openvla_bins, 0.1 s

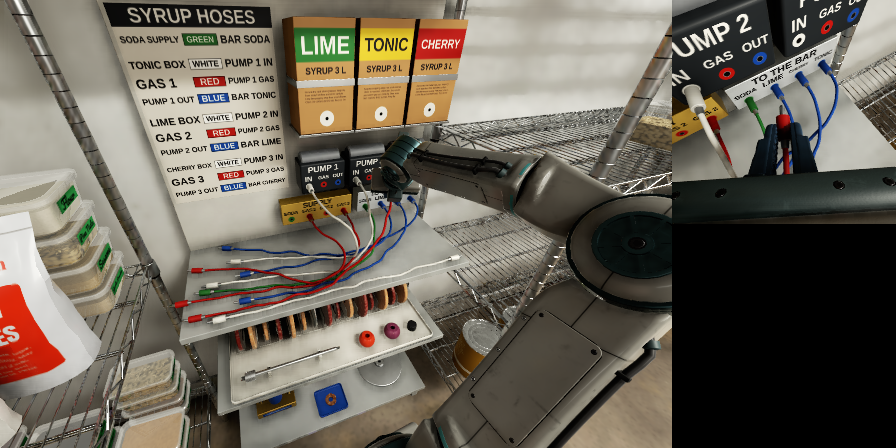R 147 -82 751, 8 18 98, 99 6 -10, 13. Base. Head -23 34. Camera 531, 0 -83 -56

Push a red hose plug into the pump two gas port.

125 126 127 128 117 121 0 128 128 128 128 128
